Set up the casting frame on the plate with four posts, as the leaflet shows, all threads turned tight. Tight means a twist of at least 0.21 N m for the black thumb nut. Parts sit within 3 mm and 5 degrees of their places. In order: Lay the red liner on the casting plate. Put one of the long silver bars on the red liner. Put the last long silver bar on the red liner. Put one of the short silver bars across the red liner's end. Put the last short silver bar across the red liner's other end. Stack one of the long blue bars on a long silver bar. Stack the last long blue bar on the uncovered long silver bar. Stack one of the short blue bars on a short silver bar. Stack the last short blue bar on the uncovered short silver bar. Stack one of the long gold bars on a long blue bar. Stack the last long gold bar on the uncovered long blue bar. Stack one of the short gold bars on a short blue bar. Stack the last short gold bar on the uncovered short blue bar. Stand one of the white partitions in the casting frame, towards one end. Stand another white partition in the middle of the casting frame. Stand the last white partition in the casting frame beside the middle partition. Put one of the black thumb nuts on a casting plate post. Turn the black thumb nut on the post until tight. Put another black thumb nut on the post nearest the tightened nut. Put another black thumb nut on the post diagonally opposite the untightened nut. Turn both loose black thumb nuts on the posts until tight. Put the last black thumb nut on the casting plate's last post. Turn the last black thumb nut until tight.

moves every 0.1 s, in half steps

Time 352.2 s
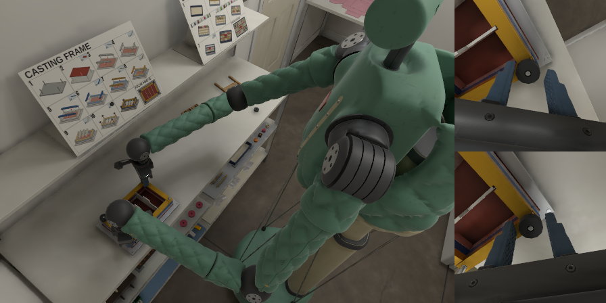C551 R443788431500600501441499581039e540729512 L441788365501600501532501405039e557764326

R502498500498418500500 L502496502498390502500
R504496499498418500500 L502496502498390500500
R504496501500418500500 L501496504498390500500
R502496502500418500500 L499494504498392500500
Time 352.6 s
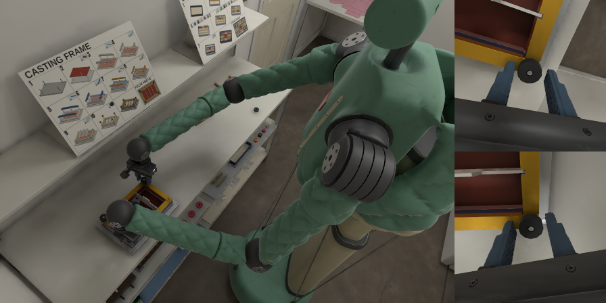C551 R443788431500600500405500531039e536722516 L441788365501600501591500459039e562768352

R502496500500416500500 L499494504498388502500
R502496500500420500500e472464507 L500494502496392501500e490486616
R502496500500422500500 L502494502498396500500e487484589
R502494500500424500500 L500494502498400500500e485490542
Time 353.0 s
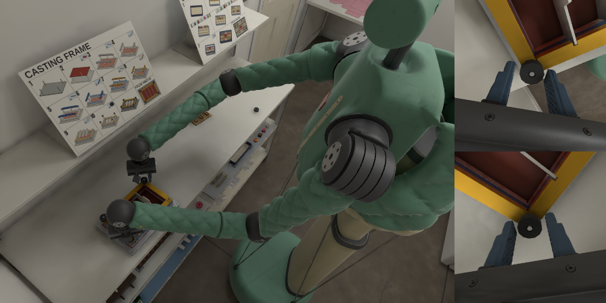C551 R443788431500600500402500478039e531715520 L441788365501600501595499530039e563766376

R502496498498428500500 L500494502498402502500e486494510
R504498499500430498496 L500494500498406502496e488498498
R502496500500446500500 L500496500500430500500e487496504
L500498500500466500500
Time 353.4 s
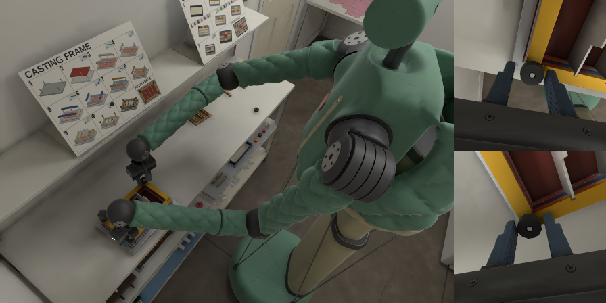C551 R443788430500600500430500429035e528709522 L441788365500600501549499587038e563766378

R504496503500496500496 L502496502500492500496
R504496503500500500500 L502496502498500500496
R502496500500500500496 L502496500498502502496
L500496498500502502496
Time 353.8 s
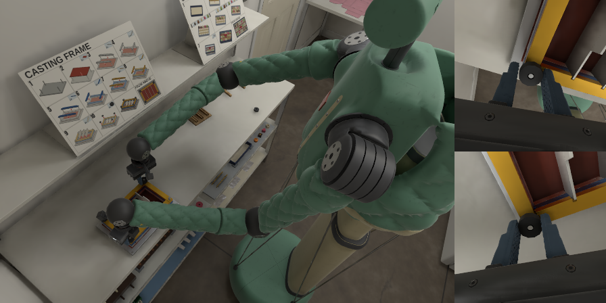C551 R443788431500600500431500427028e528709522 L441788366501600500546500589030e563766379

R502498500500500500496
L501496496500500500496
hold
L499496496500500502496
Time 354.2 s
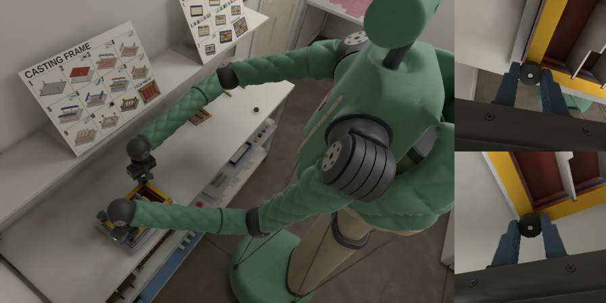C551 R443788431500600500431500427027e528709522 L442788366501600501546499589028e563766379

R502498500500524500500 L499496496500530502500
R502498500500558500500 L499496496500574502500e488510417
R502498498500578500500 L499496496500602502500
R502498498500584500500 L499496494500610502500e483506377
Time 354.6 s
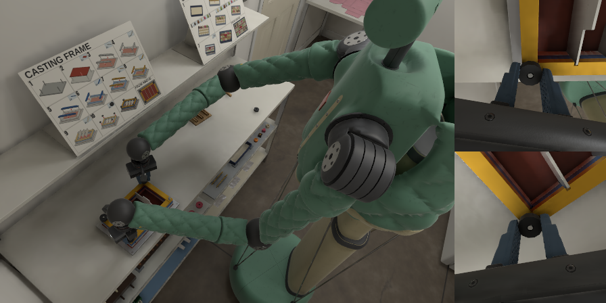C551 R443788431500600500410500456027e530713520 L441788366501600501580499560027e563768365

R502498498500586500500 L499496496498612502500
R502498498500586500500 L499496496498612502500
R502498498500586500500 L499496496500612502500e469484375
R502498498500586500500 L499496496500610502500
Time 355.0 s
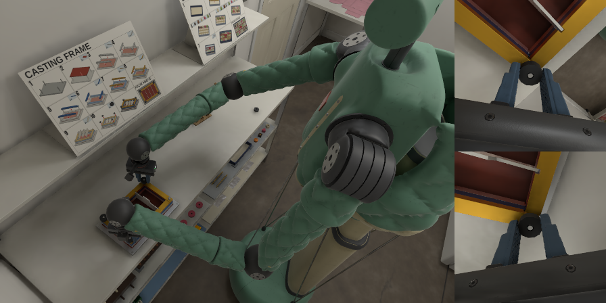C551 R443788431500600500401500512027e535720517 L441788366501600501600499491027e560767339

R502498498500584500500 L499496496498610502500
R502498500500586500500 L499496496497612504500
R502498500500586502500 L499496496499612504500
R502498498500584502500e515528470 L499496496500610502500
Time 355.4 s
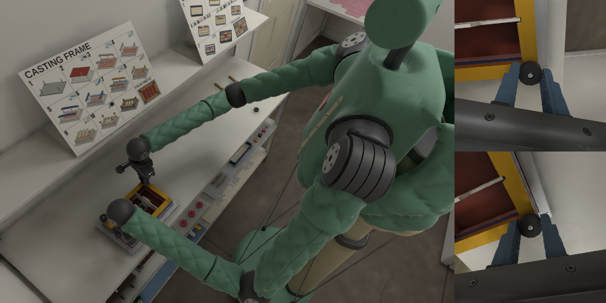C551 R443788431500600500428500569027e540728513 L441788366501600501561500421027e554761315

R502498498500586500500 L501496496498614502500
R502498498500586500500 L501496496500614502500
R502498498500588502500 L501496496500614502500
R502498498500586502500 L501496496500612502500
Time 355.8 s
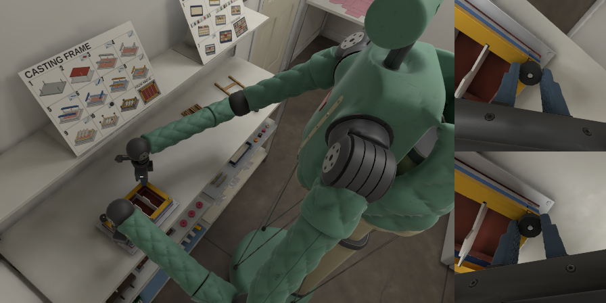C551 R443788431500600500492500600027e545735507 L441788366501600501473501404027e545750295

R502498498500586502500 L501496496498612502500
R502498498500584502500e513528458 L501496496498610502500
R502498498498586502500 L499496494500612502500
R502498498498588502500 L499496494500614502500
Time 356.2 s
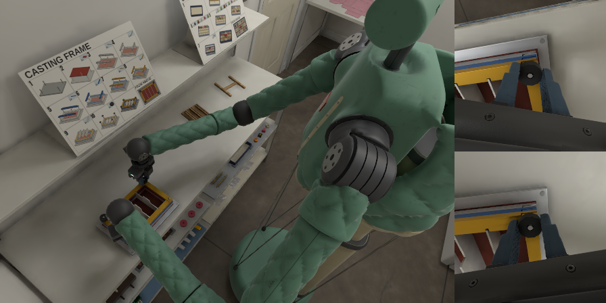C551 R443788431500600501553499585027e550742499 L441788366501600501411502455027e536737282

R502498498498588500500 L499496494499614504500
R502498498500584500500e513520447 L499496494497610504500
R502498498500586502500 L499496494498612502500
R502498498500586502500 L499496494498612502500
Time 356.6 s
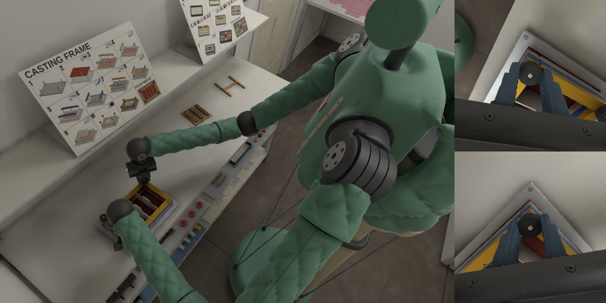C551 R443788431500600500590500543027e555748488 L441788366501600501403501526027e528725273

R502498498500586500500 L499496494498612502500
R502498498498588500500e511514437 L499496494500612502500e470462489
R502498498500566502500 L499496494500586502500
R502498500502530500496 L503496496498540502500
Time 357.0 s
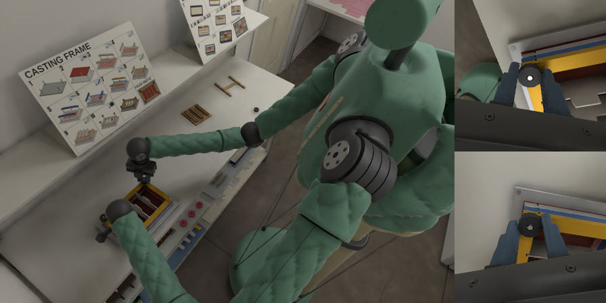C551 R443788431500600500598500479030e560752477 L441788365501600501455500589029e522717270

hold
R502498500
L507496497500502500506
hold
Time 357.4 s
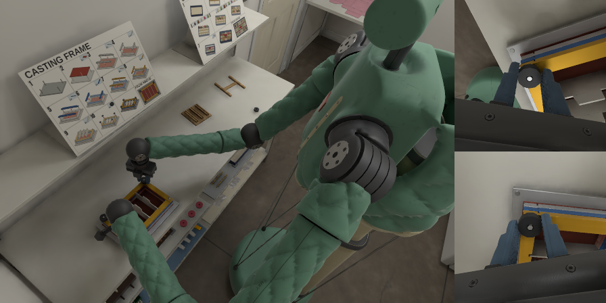C551 R443788431501600500597500475029e560753477 L441788366500600501459500591029e522716269

hold
R502498500500500502510 L507496497498502500510
hold
hold
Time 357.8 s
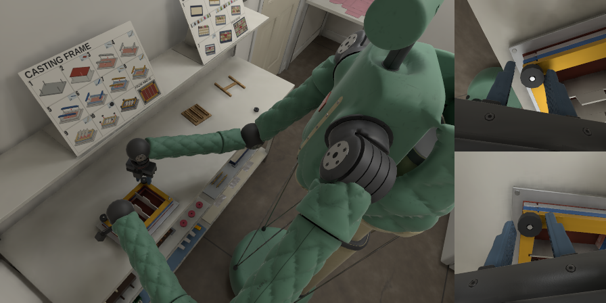C551 R443788430500600500597500475039e560753476 L441788365500600500459500591039e522716269

hold
hold
R502498502498500500492 L502498502500500500492
hold
